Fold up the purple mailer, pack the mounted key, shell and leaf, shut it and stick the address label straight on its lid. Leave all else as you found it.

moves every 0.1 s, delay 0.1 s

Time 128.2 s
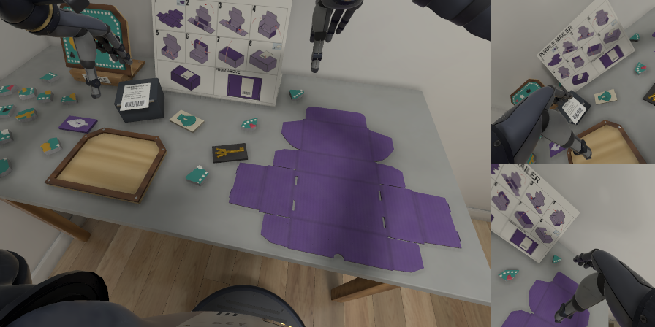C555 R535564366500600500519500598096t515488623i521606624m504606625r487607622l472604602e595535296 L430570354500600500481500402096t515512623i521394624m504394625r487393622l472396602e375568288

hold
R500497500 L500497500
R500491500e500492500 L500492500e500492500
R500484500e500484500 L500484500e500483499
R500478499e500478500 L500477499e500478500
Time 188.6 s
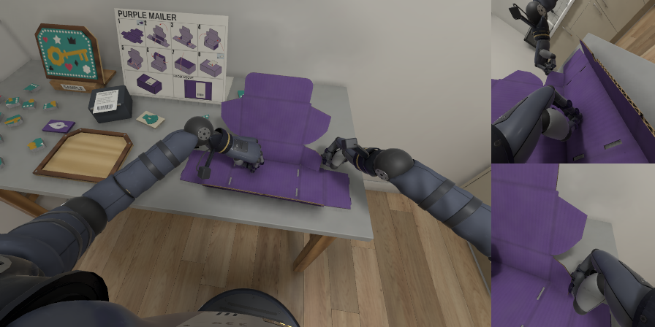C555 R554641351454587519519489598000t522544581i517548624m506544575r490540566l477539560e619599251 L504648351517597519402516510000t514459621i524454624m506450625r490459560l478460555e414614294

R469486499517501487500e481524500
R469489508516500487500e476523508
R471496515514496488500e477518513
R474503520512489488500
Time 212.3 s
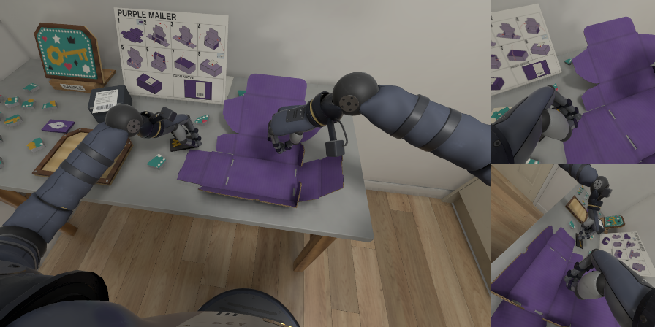C555 R522614343504598517403500523000t516543624i524550626m506549625r490540562l479540556e608571286 L462633362544589491480499402000t515456619i522452624m506455622r490458558l478459553e393609277

R497533501t500502499r500501498l500500498 Lt499502500i501502499m499499500l500499498
R497544501i500499500 Lt498510502i501498501m499495502r500499498l500499498
R497546502l500501500 Li501497502r500499500l501500500
R498546501l500500501e493519497 Lr500501502l501501502
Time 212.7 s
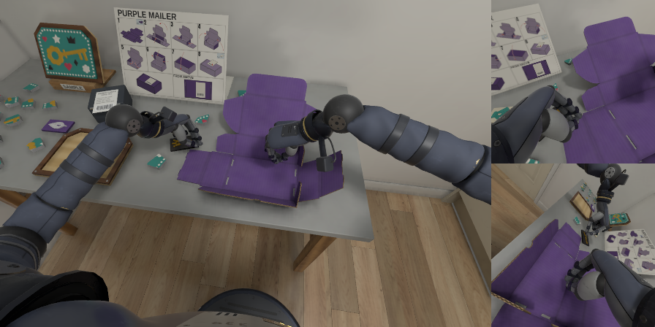C555 R521628343504599516403500523000t516541624i524551625m506549625r490541560l479540554e607577285 L462633362544589491480499402000t515461620i524451625m505452624r490457555l478457550e393609277

R500545500i499498499r500501501e494518496 Lt501495499i499504498m500503499r500501504l501502503
R501536499e495516496 Lt503479493i496512495m499510495r500501503
R501523499e497511497 Lt505470486i495515492m499515491r499500500
R501515499t500504499i499498499e498506498 Lt504475488i497510494m500512492r499499498l500499499
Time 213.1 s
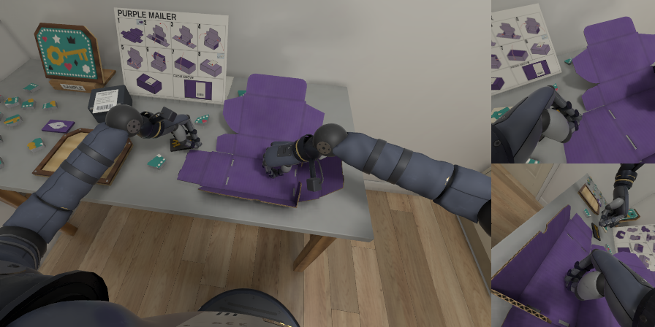C555 R521646343504599517403500523000t516541624i524550625m506549625r490541560l478540555e604585283 L462633362544589491480499402000t514460620i523455624m503455623r490458559l479459553e393609277

R501514498 Lt503485493i498506496m501505496l500499498
R502511499 Lt501495498i501504498m499502499r500499498
R504511499t501506498i500499500m500498499 Lt500504501i504501500m500498501r500499498l500499498
Rt502519493i498493498m499492496 Lt500511503i502497502m502495503r500499498
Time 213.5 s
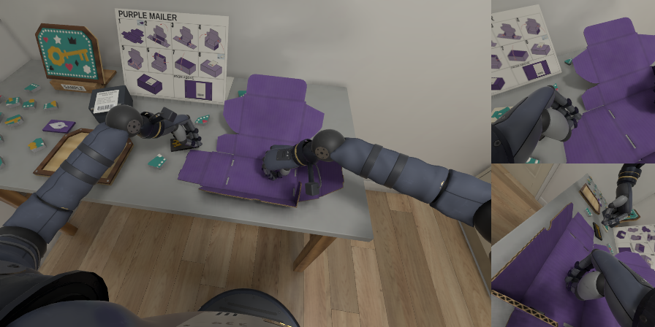C555 R520648344503598518403499523000t515541624i523548624m506549625r490542560l478540555e604587284 L462633363544589491480500402000t514456619i523452624m503454623r490457557l478458551e393610278

Rt504531485i497487494m499487492r500500499l500500499 Lr500501500l501500500
R504511499t505535481i496485492m499485490r499501497l500501498 Lt499509502r500501502l501501502
Rm499486491 Lt506500501i502493502m501497501
Rr500501497l501501498 Lt530483495i506466503m502484506r500504508l501502503
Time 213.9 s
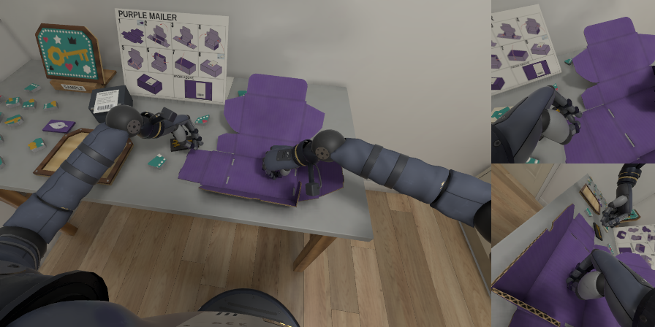C555 R520648344503598518403499523000t513543623i520548624m505547624r490542559l478541553e604587284 L462633363544589491480500402003t514467622i524449626m505450625r490458557l478458552e393610278

Rt506532482l500501498 Lt546467483i509433491m502441505r499495542l501503520
Lt543453468i502421473m500414488r495452562l494484546
Lt519448458i498439468m497418472r491404539l484440545
Ri497487493m498487492 Lt498458464i497467476m497455475r494402500l479420516
